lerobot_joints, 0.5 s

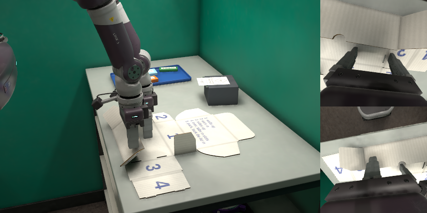R joints -17 44 40 77 0 19 16, 432 -76 50, -1 0 -100, -2 100 0, 0. L joints -15 65 19 71 0 25 16, 494 71 15, 0 0 -100, -2 100 0, 90. Torso joints 818. Base. Camera 291 -958 585, 22 88 -43, 96 -26 -4
{"right_j1.pos": -16.9, "right_j2.pos": 43.9, "right_j3.pos": 39.9, "right_j4.pos": 77.5, "right_j5.pos": -0.2, "right_j6.pos": 19.1, "right_j7.pos": 15.8, "right_grip.pos": 0, "left_j1.pos": -15.2, "left_j2.pos": 65.4, "left_j3.pos": 19.2, "left_j4.pos": 70.5, "left_j5.pos": 0.1, "left_j6.pos": 25.0, "left_j7.pos": 16.4, "left_grip.pos": 95, "t1.pos": 818.4, "forward.pos": 0.0, "left.pos": 0.0, "turn_left.pos": 0.0}

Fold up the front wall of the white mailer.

{"right_j1.pos": -17.9, "right_j2.pos": 31.0, "right_j3.pos": 48.7, "right_j4.pos": 93.4, "right_j5.pos": 0.0, "right_j6.pos": 7.4, "right_j7.pos": 16.7, "right_grip.pos": 0, "left_j1.pos": -15.3, "left_j2.pos": 67.4, "left_j3.pos": 19.0, "left_j4.pos": 69.1, "left_j5.pos": -0.3, "left_j6.pos": 24.9, "left_j7.pos": 16.3, "left_grip.pos": 96, "t1.pos": 817.4, "forward.pos": -0.1, "left.pos": 0.0, "turn_left.pos": 0.0}
